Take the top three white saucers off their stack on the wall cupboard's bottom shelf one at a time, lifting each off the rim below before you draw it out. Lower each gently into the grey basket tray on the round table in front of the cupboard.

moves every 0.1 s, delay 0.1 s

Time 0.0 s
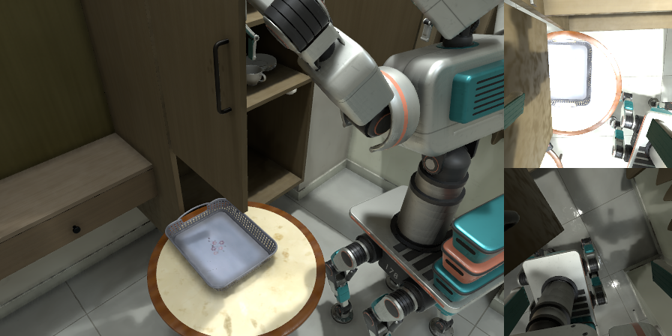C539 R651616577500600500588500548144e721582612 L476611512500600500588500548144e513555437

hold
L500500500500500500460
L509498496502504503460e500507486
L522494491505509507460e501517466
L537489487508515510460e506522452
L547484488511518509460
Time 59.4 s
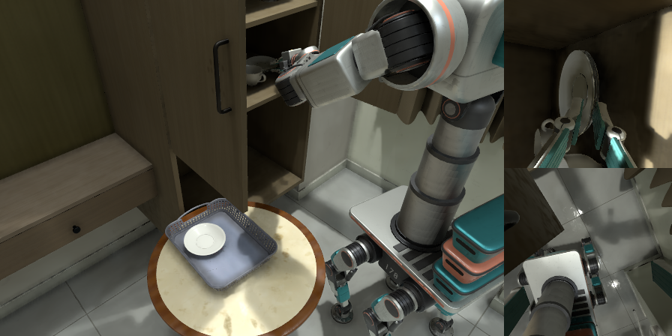C539 R651616577500600500588500548144e729556609 L518672642457544579521590461015e524627510

hold
hold
hold
Le497496501
Le493489504
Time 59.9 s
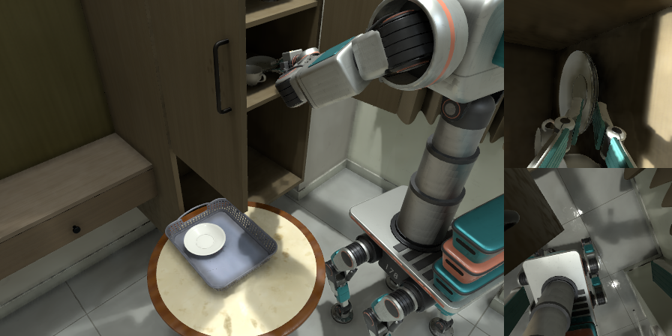C539 R651616577500600500588500548144e729556609 L518672642457544579521590462015e524628510

L500500500e490484506
Le489480508
Le490479508
L499501502e493480509
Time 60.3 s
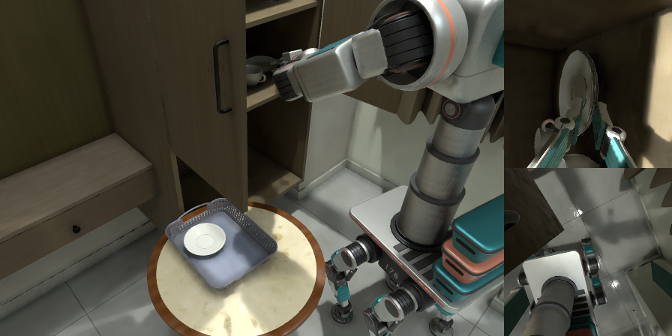C539 R651616577500600500588500548144e729556609 L518672642457543579521590462015e522624511

L498505507499501501500
L497507511498502502500
L497507512498502502500
L496504510
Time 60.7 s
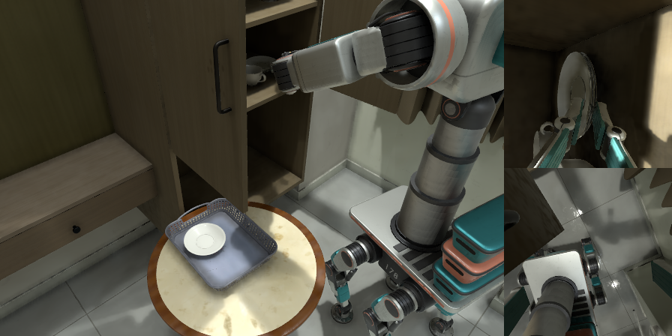C539 R651616577500600500588500548144e729556609 L517673644457544579519590461015e521619515

L496503507499501501500
L497501505
L498499504499501501500
L499496503499501502500
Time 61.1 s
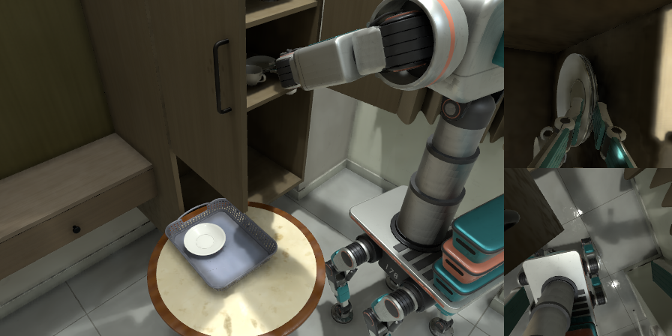C539 R651616577500600500588500548144e729556609 L516674646457544579518590460015e523618517

L499493502498502503500
L499491502498502505500
L499490502496503507500
L500492503495501509500
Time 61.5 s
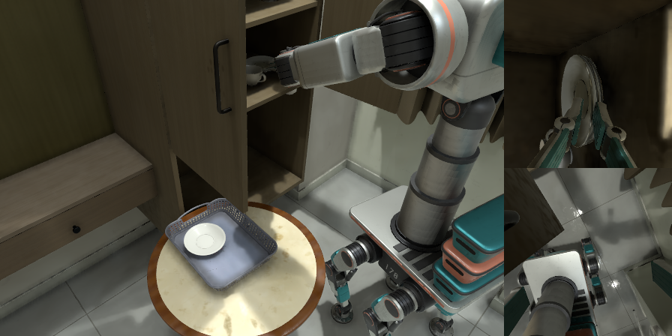C539 R651616577500600500588500548144e729556609 L516672647457544579514590458015e523617518

L501494503494496510500
L501497504494491510500
L502498504494486510500
L501500504495484510500
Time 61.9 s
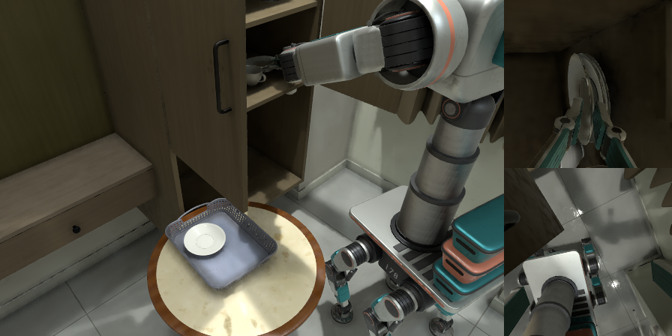C539 R651616577500600500588500548144e729556609 L516670648449544574506588452015e527615521

L502501503496482508500
L501501502498481505500
L501499501502482500500
L500499500506484495500
